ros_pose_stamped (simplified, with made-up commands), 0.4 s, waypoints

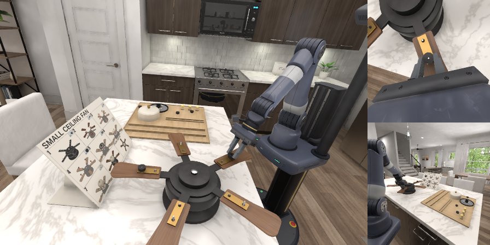R 528 111 147, 47 5 -88, 10 -100 0, 26. Base. Camera 992 588 614, -37 -80 -47, -92 39 7
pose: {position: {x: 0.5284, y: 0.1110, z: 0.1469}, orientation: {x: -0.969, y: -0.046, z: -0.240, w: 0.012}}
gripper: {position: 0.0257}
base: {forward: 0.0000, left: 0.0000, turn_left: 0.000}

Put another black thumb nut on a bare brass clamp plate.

pose: {position: {x: 0.5270, y: 0.1136, z: 0.1425}, orientation: {x: -0.944, y: 0.235, z: -0.226, w: -0.054}}
gripper: {position: 0.0159}
base: {forward: 0.0000, left: 0.0001, turn_left: 0.000}
